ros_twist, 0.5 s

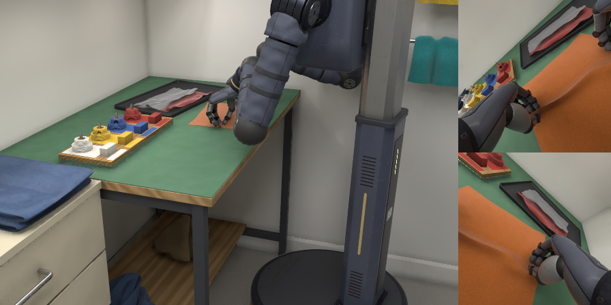R 463 -151 15, 0 0 -100, 98 22 0, 4, tips 16 40 122, 21 59 124, 4 61 124, -12 58 122, -28 60 109. L 397 53 14, 1 0 -100, -98 -22 -1, 4, tips 16 -40 121, 21 -58 124, 4 -61 124, -12 -59 122, -28 -61 109. Base. Camera -512 1481 596, 49 -79 -38, -85 -53 0

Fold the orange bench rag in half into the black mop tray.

right_twist: {linear: {x: 0.000, y: 0.000, z: 0.004}, angular: {x: 0.00, y: 0.00, z: 0.00}}
right_gripper: {position: 0.019}
right_thumb: {thumb_x: -0.001, thumb_y: -0.017, thumb_z: 0.003}
right_index: {index_x: 0.000, index_y: 0.008, index_z: 0.002}
right_middle: {middle_x: 0.000, middle_y: 0.007, middle_z: 0.002}
right_ring: {ring_x: 0.000, ring_y: 0.014, ring_z: 0.000}
right_little: {little_x: 0.000, little_y: 0.014, little_z: 0.000}
left_twist: {linear: {x: -0.001, y: 0.000, z: 0.004}, angular: {x: 0.00, y: 0.00, z: 0.00}}
left_gripper: {position: 0.019}
left_thumb: {thumb_x: 0.000, thumb_y: 0.016, thumb_z: 0.006}
left_index: {index_x: 0.000, index_y: -0.011, index_z: 0.004}
left_middle: {middle_x: 0.000, middle_y: -0.008, middle_z: 0.004}
left_ring: {ring_x: 0.000, ring_y: -0.012, ring_z: 0.000}
left_little: {little_x: 0.000, little_y: -0.012, little_z: 0.000}
cmd_vel: {linear: {x: 0.000, y: 0.000}, angular: {z: 0.000}}
